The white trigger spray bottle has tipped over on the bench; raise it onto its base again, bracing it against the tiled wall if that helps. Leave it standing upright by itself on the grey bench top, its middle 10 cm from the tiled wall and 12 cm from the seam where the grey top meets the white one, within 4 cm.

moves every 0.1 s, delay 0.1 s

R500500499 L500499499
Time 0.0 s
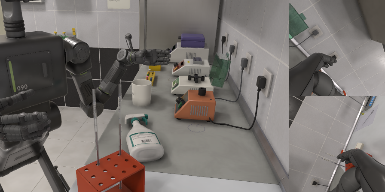C522 R438558383583485553555517418096t515488623i521606624m504606625r487607622l472604602e346629396 L512559517518483403402505481096t515512623i521394624m504394625r487393622l472396602e434632542

Lt500501499i500498499
Lt500508497i500491496m500495498r500498499
L501500499t499515492i500484491m500490494r500492495l499495497
Lt501520487i500478485m500481487r500485490l499489492
Lt501517487m500481486r500483488l498482484
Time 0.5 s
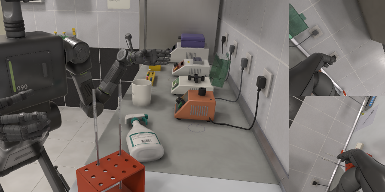C522 R438558383583485553555517418096t515488623i521606624m504606625r487607622l472604602e346629396 L512559517518483403402505481096t515526616i521381618m504384619r487385617l471391599e434632542

Lt499510491i500490490m500487490l499487487
Lt499506494i500495494m500493494r500492494
Lr500494495l499495494
Lm500499499l500498497
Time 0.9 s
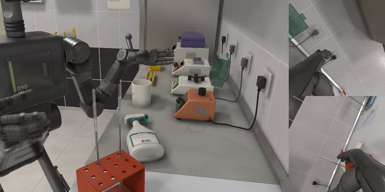C522 R438558383583485553555517418096t515488623i521606624m504606625r487607622l472604602e346629396 L512559517518483403402505481096t515536607i521371608m504370609r487373607l470378587e434632542

L500499499502500501500l500498498
L499499500504500503500l500499499
L497498501508500506500l500499500
L496497502512500509500
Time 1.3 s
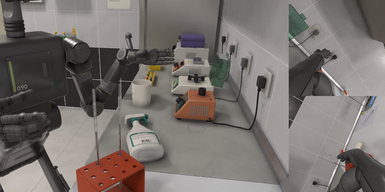C522 R438558383583485553555517418096t515488623i521606624m504606625r487607622l472604602e346629396 L511559518518487402402503481096t515536607i521370607m504370608r487369605l469375583e435630547

L496496502515501511500
L497495502516501511500
L498495499517502510500
L499495496518502509500
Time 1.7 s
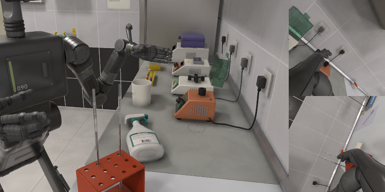C522 R438558383583485553555517418096t515488623i521606624m504606625r487607622l472604602e346629396 L509559519517513402402491482096t515536607i521370607m504370608r487369605l469375584e438620565

R501500498 L502494493519503507500
L504493489519505504500
L507493483518506500500
L510494476518507496500
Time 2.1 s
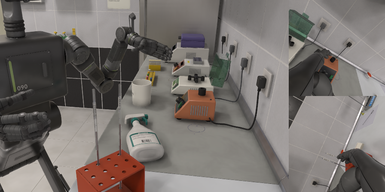C522 R438558383583485553555517418096t515488623i521606624m504606625r487607622l472604602e346629396 L510558516510536407402488485096t515536607i521370607m504370608r487369605l469375584e448605577

L512494471516508492500
L512494468513508488500
L512494467510508486500
L511495467507509484500
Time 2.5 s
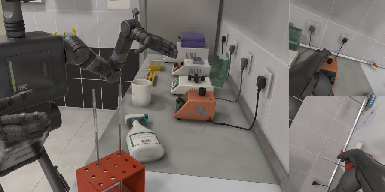C522 R438558383583485553555517418096t515488623i521606624m504606625r487607622l472604602e346629396 L515556504506555417400506496096t515536607i521370607m504370608r487369605l469375584e458595580

L509496468506509483500
L508497468505508482500
L507497468504508482500
L507497468503508481500
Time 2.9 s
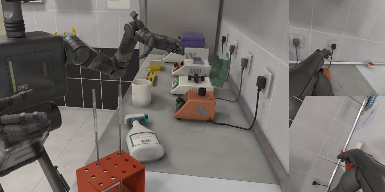C522 R438558383583485553555517418096t515488623i521606624m504606625r487607622l472604602e346629396 L519555492510559420405529509096t515536607i521370607m504370608r487369605l469375584e463591580

L506498469502507481500
L505499470502507482500
L504500471502507482500
L504500471503507481500e509489500
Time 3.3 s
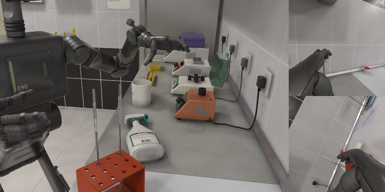C522 R438558383584485553555517418096t515488623i521606624m504606625r487607622l472604602e346629396 L521555481516559421415549519096t515536607i521370607m504370608r487369605l469375584e467589579

L503500472502507481500
L502500472502507482500
L501501473502507482500
L500501473502507482500
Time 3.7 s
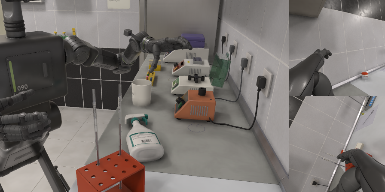C522 R438558383584485553555517418096t515488623i521606624m504606625r487607622l472604602e346629396 L523555470523556421433568529096t515536607i521370607m504370608r487369605l469375584e471584578

L500502473502507482500
L499502473502508481500
L498502474502508481500
L498502475502507482500
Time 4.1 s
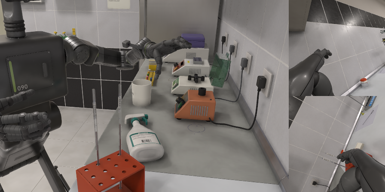C522 R438558383584485553555517418096t515488623i521606624m504606625r487607622l472604602e346629396 L523556460529552420457582538096t515536607i521370607m504370608r487369605l469375584e477579576

L497503475503507482500
L496504475503507482500
L495504476503507481500
L495504476503507482500
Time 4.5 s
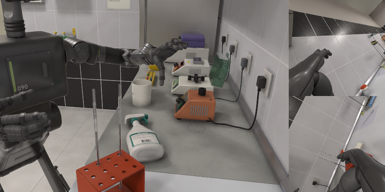C522 R438558383584485553555517418096t515488623i521606624m504606625r487607622l472604602e346629396 L522557450534547419483588544096t515536607i521370607m504370608r487369605l469375584e483577571

L495505477503508482500
L494506477504508482500
L493506478504508482500
L492506479504508483500
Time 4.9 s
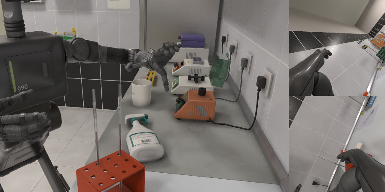C522 R438558383584485553555517418096t515488623i521606624m504606625r487607622l472604602e346629396 L520559440537542417514586549096t515536607i521370607m504370608r487369605l469375584e489574566

L492508480505508483500
L491509481505508483500
L490509481506509483500
L490509482506510483500
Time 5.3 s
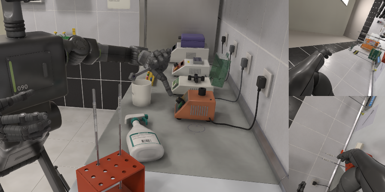C522 R438559383584485553555517418096t515488623i521606624m504606625r487607622l472604602e346629396 L516563432537538415540576552096t515536607i521370607m504370608r487369605l469375584e494569561

L489510484507510483500
L488512485507510484500
L488512487508510485500
L487513488508510486500
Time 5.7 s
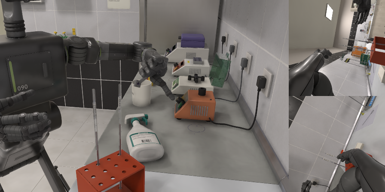C522 R438559383584485553555517418096t515488623i521606624m504606625r487607622l472604602e346629396 L512567426534538414563559551096t515536607i521370607m504370608r487369605l469375584e499563555

L488514491509510487500
L487515493510511487500
L488515495512512488500
L488516498513512489500
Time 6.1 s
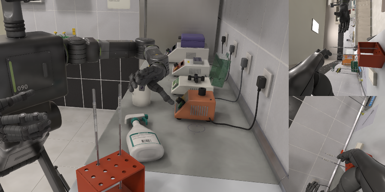C522 R438559383583485553555517418096t515488623i521606624m504606625r487607622l472604602e346629396 L507574423529544415579539547096t515536607i521370607m504370608r487369605l469375584e502557550

L488517501513512490500
L489518503514511491500
L490518506514511493500
L492518508515512494500
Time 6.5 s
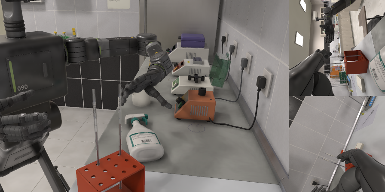C522 R438559383583485553555517418096t515488623i521606624m504606625r487607622l472604602e346629396 L503581424523555420589521540096t515536607i521370607m504370608r487369605l469375584e503552546

L493518510516512495500
L494517511516511495500
L495516512515510495500
L496514512514509496500
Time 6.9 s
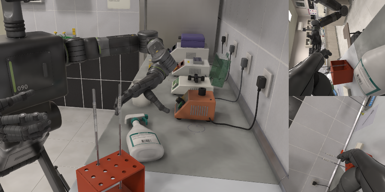C522 R438559383584485553555517418096t515488623i521606624m504606625r487607622l472604602e346629396 L500590430515571431596506527096t515536607i521370607m504370608r487369605l469375584e505548542

L498510510511507497500
L499507507508504498500
L499504503504502499500
L499501501502501500500
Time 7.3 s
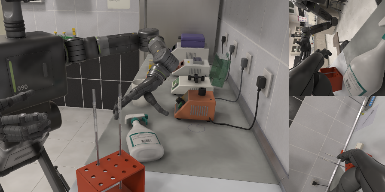C522 R438559383583485553555517418096t515488623i521606624m504606625r487607622l472604602e346629396 L499593433513578439598500520096t515536607i521370607m504370608r487369605l469375584e505547539

hold
hold
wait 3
L499499499
hold
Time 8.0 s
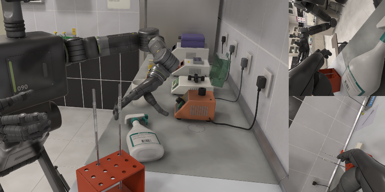C522 R438559383583485553555517418096t515488623i521606624m504606625r487607622l472604602e346629396 L499594433512579440598500520096t515536607i521370607m504370608r487369605l469375584e505547539

hold
L499499500
hold
Lt500499500i500501501m500501501r500501501
L500504500t500495505i500505505m500505505r500505504l501503504
L500511500
L501523500500499500500i500505505m500506505r500505504
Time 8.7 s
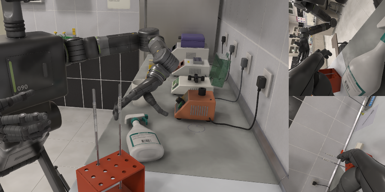C522 R438559383583485553555517418096t515488623i521606624m504606625r487607622l472604602e346629396 L499595433512579440598500520096t515534609i521373609m504372611r487372607l470377585e506547539

L501535500t500497502i500506504m500505504r500504504l501504505
L501540500t500497502m500504503r500504504l501504504
L501536500t500497502
L501527500t500497502
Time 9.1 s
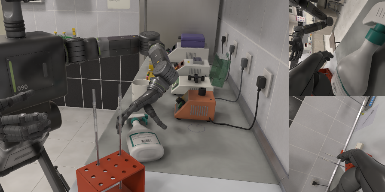C522 R438559383584485553555517418096t515488623i521606624m504606625r487607622l472604602e346629396 L500608433512579440598500521096t515530613i521379614m504378616r487377612l471382591e506553538

L500517500t500499500i500501501m500502500
L499508500500499499500t500495503i500505503m500503501
L499503500t500501500i500499500m500501500
L499500500500500500500t500501500i500498499m500499500
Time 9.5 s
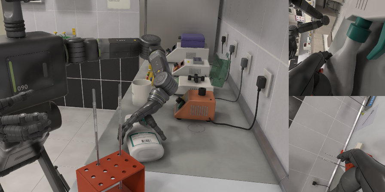C522 R438559383583485553555517418096t515488623i521606624m504606625r487607622l472604602e346629396 L500615433513579440598500521096t515526615i521382616m504381617r487378612l471382591e506555537

hold
hold
Lt500497502i500504503m500503502r500504503l500502502
Lt500495503i500506504m500505504r500506504l500503503
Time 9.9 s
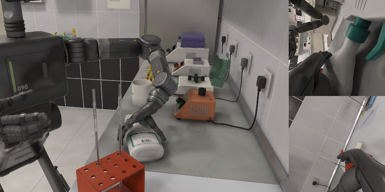C522 R438559383583485553555517418096t515488623i521606624m504606625r487607622l472604602e346629396 L500615433513579440598500521096t515527615i521380615m504380617r487379613l471383592e506555537

Lt500495503i500506504r500506504
Li500506504m500505504r500506504l500504503
Lt500498501i500505503m500506503r500506503l500504503
Li500506503m500506503r500506503l500504504
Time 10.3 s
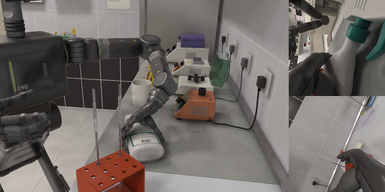C522 R438559383583485553555517418096t515488623i521606624m504606625r487607622l472604602e346629396 L500615433513579440598500521096t515521618i521387620m504388622r488388619l471388596e506555537

Lt500497501i501500500m500506503r500506503l500506505
Lt500497502i500499499m500505503
Lt500497502m500505502r500504502l501504503
Lt500495503m500505501r500505501l501506504
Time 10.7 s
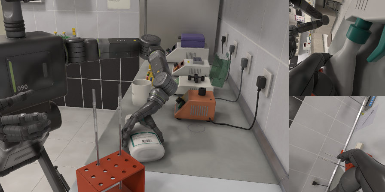C522 R438559383583485553555517418096t515488623i521606624m504606625r487607622l472604602e346629396 L500615433513579440598500521096t515519620i521388620m504393625r488393621l472393601e506555537

Li500499500m500505500r500505500
Lt501500500i500499500m500505500r500504500
Lt501492502i500502501m500502500r500501500l499500500
Lt501479505i500509503m500505501l500499500
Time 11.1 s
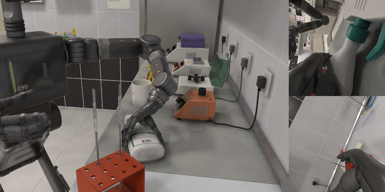C522 R438559383583485553555517418096t515488623i521606624m504606625r487607622l472604602e346629396 L500615433513579440598500521096t515517621i521387620m504396625r488396621l472398604e506555537

Lt500467505i500515504m500508501r500501501
Lt500469504i500515504m500511501r500505501
L500499500m500514501r500509502
L501495500m500515501
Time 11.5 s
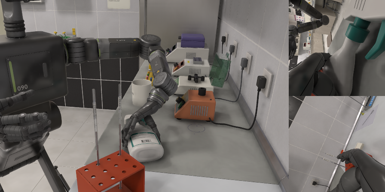C522 R438559383583485553555517418096t515488623i521606624m504606625r487607622l472604602e346629396 L500615433513579440598500521096t515508623i521391621m504396625r487395622l473399604e506555537

L503491501501501499500i499513504r501509502
L507486501503505495500
L511482501505509492500t496473502
L515481501508512489500t494473502r501507501
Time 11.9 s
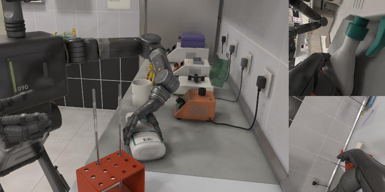C522 R438559383584485553555517418096t515488623i521606624m504606625r487607622l472604602e346629396 L504611434514581443599491512096t519509623i521390621m504395625r487396622l473399604e507552535

L518479501509513488500
L521479501509513488500t492474502m501515501
L523480501509513488500
L525482500510514488500e501482473
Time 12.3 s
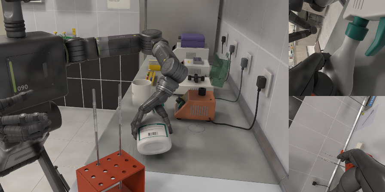C522 R438559383584485553555517418096t515488623i521606624m504606625r487607622l472604602e346629396 L513605435518585450596475492096t516509623i521389620m504395626r487395621l473399604e508546527

L526482499510514487500t493474502i500516505r501509502e500481472
L526483499509513487500e499482473
L527483499509513487500
L528484499510513487500
